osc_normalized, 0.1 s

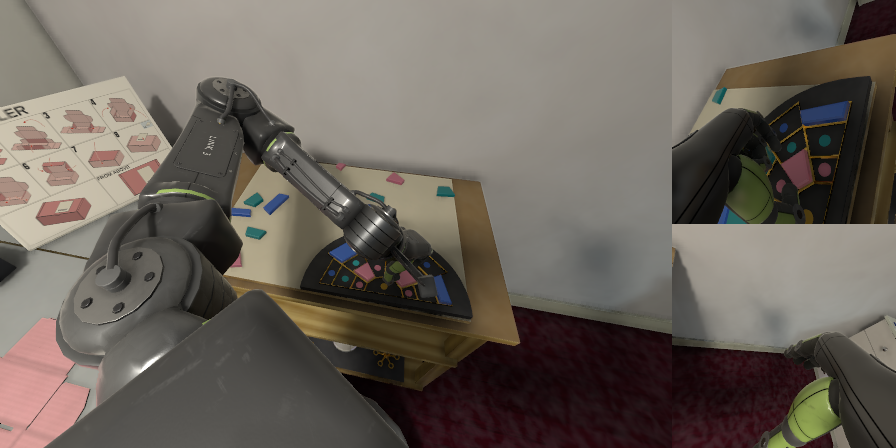R 520 -206 256, 0 0 -100, 100 0 0, 96, tips 15 -12 123, 21 106 124, 4 106 125, -13 107 122, -28 104 102. L 384 150 51, 0 1 -100, -98 21 0, 24, tips 17 -20 107, 17 -74 108, 6 -44 72, -10 -40 62, -22 -40 56. Base. Head 44 49. Camera 78 54 536, 47 46 -75, 70 -72 0

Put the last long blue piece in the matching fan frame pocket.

[0.000, 0.000, 0.000, 0.000, 0.000, 0.000, -1.00, 0.000, 0.000, 0.000, 0.000, 0.000, 0.000, 0.000, 0.000, 0.000, 0.000, 0.000, 0.000, 0.000, 0.000, 0.000, 0.039, 0.076, 0.027, 0.000, 0.000, -0.055, 0.45, 0.000, 0.000, 0.000, 0.000, 0.000, 0.000, 0.000, 0.000, 0.000, 0.000, 0.000, 0.000, 0.000, 0.000, 0.000, 0.000, 0.000, 0.000, 0.000, 0.000]
